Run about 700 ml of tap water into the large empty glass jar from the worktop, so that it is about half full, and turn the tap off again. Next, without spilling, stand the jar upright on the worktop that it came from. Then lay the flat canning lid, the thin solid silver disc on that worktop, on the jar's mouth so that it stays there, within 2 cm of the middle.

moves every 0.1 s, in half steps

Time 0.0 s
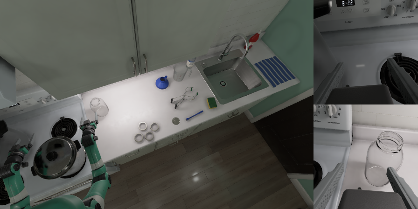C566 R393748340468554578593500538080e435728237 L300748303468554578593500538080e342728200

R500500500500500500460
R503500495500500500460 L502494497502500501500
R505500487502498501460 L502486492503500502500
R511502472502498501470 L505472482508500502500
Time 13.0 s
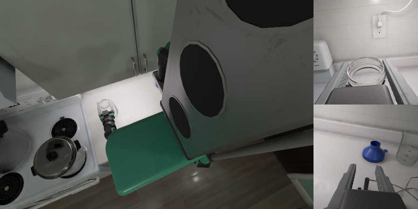C566 R548750375453541578586500551036e574723266 L425722356465522591593500536062e486732260

L621494488502516501500
L617492488503514502500
L610492488502514501500
L587494492502512501500
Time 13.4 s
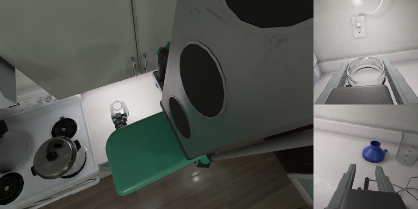C566 R548750375453541578586500551036e574723266 L446722353472522594596500528062e494730247

L560494495
L532494500
hold
L503496502502502501500
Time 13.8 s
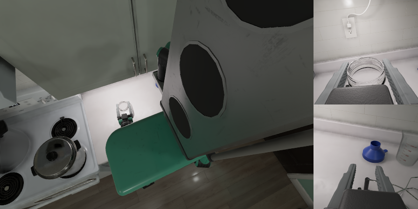C566 R548750375453541578586500551036e574723266 L454721352475521595597501525062e494729242

hold
hold
hold
L500498500
B500497500
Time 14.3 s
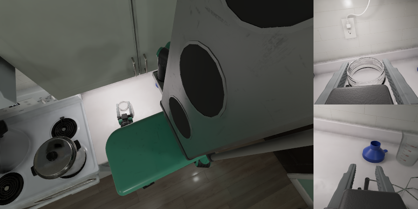C566 R548750375453541578586500551036e574723266 L454721352476521595597501525062e494729242

B501492500
B501486500
B501480499
B502474499
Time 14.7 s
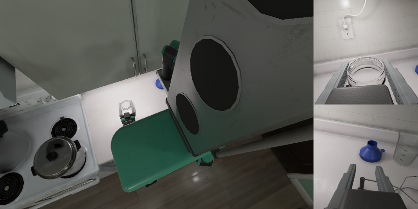C566 R553750378453541578586500551036e579723269 L459721355476521595597501524062e499729245

B502468499
B503462499
B503457499
B503453499
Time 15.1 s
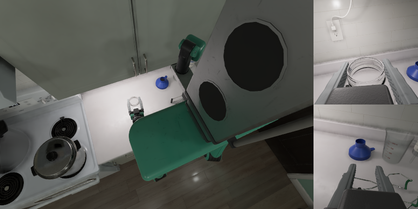C566 R567750385453541579586500551036e593723276 L473721362476521595597501524062e513729252

B503449498
B504444498
B505440498
B505437498
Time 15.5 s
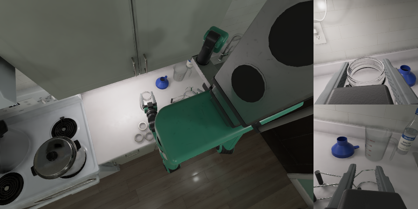C566 R588750395454541579586500551036e614723286 L494721373477521595597501524062e533729263

B504434498
B504431498
B505429498
B506427498
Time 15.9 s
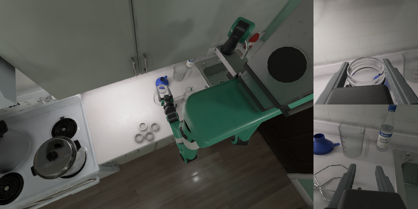C566 R615750408454541579587500550036e640723299 L521721387477521595597501523062e559729276

B506426498
B505425498
B505425498
B505425498
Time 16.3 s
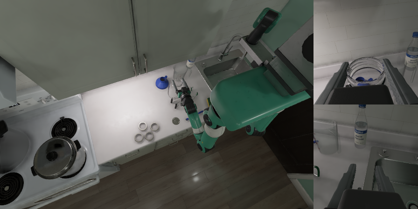C566 R645750422455541579587500549036e668723313 L550721401478521595597501523062e588729290

B505425498
B505427498
B505429498
B505431498
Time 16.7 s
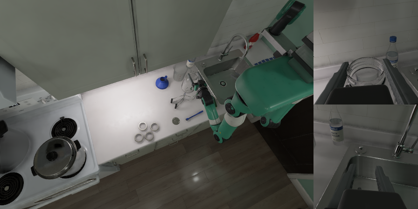C566 R673750436455541580587500549036e697723326 L579721416478521595598501522062e616729304

B505433498
B504436498
B504440498
B504443498
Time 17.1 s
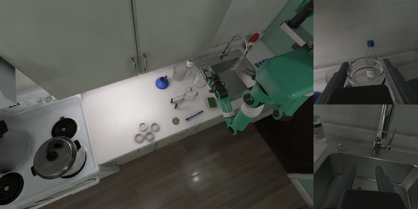C566 R699750448456541580587500548036e721723338 L605721428479521596598501521062e641729316

B504447499
B503452499
B503458499
B503463499
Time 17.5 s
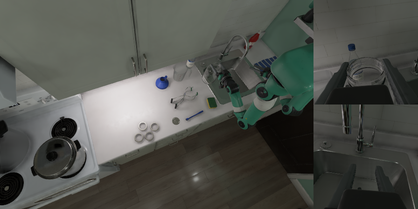C566 R718750456456541580588500548036e740723346 L624721437479521596598500521062e660729325

B502468499
B502473499
B501478499
B501484499
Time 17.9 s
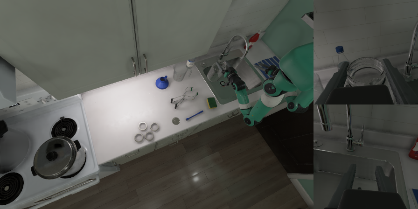C566 R729750462456541580588500548036e751723351 L635721443480521596598501521062e670729331

B501491500
hold
hold
hold
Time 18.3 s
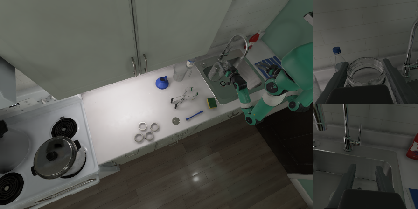C566 R731750462456541580588500548036e753723352 L637721443480521596598501521062e672729332

hold
R499500502 L502500501
R497502514500498500500 L510506506500502500500
R493506533500496500500 L522518514500506500500
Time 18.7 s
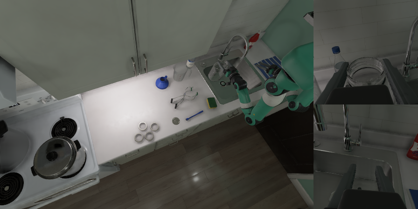C566 R731750464456541580587500549036e753724353 L638722444480521596598501520062e672729331

R487514559500492500500 L543534529500512500500
R484518582502490501500 L560552540500516500500
R478522600502488501500 L574564548498520499500
R476524608502488501500 L581568552498522499500
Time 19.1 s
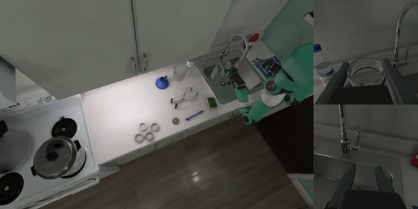C566 R728754479450540577584500554036e755729368 L649732451490520597599501510062e668729332

R474524612500486500500 L584570551498524499500
R471524610500484500500 L585570552499526502500
R458524600498480499500 L584566551497528501500
R443524590497478496500 L584558551497532501500
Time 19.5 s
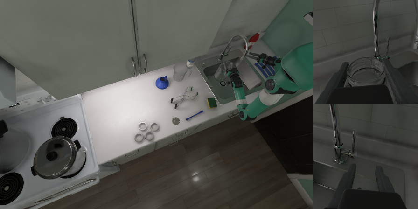C566 R721758499442540571577500563036e757732392 L665745461506520598600500494062e664731338

R425522577496472495500 L584550547498534499500
R410520566494470494500 L585540545500534500500
R409518557494472494500 L584528542499526502500
R413516552493476496500 L581518539499518502500
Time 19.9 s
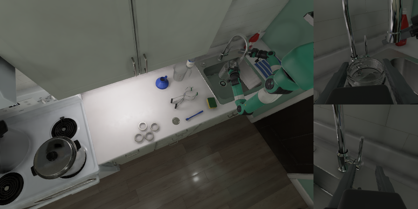C566 R706762512431543559565500576036e755727413 L680752469524520595597501476062e663732349

R423514547491484495500 L577510534
R432508544491492495500 L572502531
R436508540491496495500 L557496525
R443506537490496497500 L541494516
